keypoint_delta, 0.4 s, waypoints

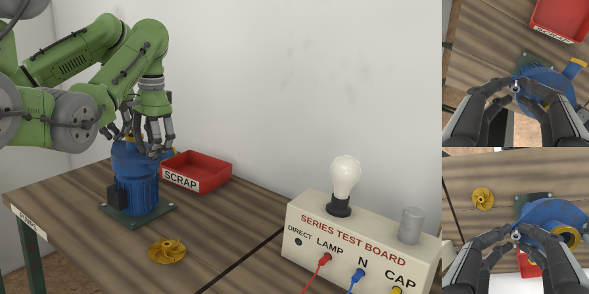R -147 378 866, 0 100 0, -71 0 70, 10, tips 19 -13 146, 18 13 147, -18 13 147, -18 -13 147. L -255 378 962, 0 100 0, 96 0 -29, 9, tips 19 13 146, 18 -12 146, -18 -13 147, -18 13 147. Base. Camera 576, 1 39 92, 100 -4 0

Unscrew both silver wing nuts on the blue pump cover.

R500500501498499515502499484t500507497i500488495m500489495r500511495 L501500500493500514507500488t500497499i500504499m500504499r500495498 B500500500
